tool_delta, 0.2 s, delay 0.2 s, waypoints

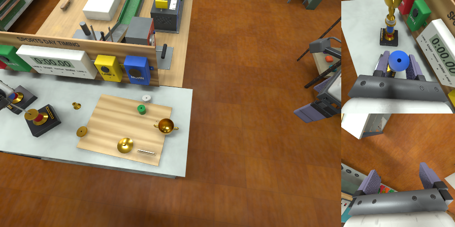R 357 331 184, -5 100 7, 74 -1 68, 94. L -650 487 316, -63 56 54, 63 -4 77, 41. Base. Camera 1625, 0 91 42, 100 0 0

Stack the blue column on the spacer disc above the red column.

R501500500500500499500 L504477512500500506490 B500500500
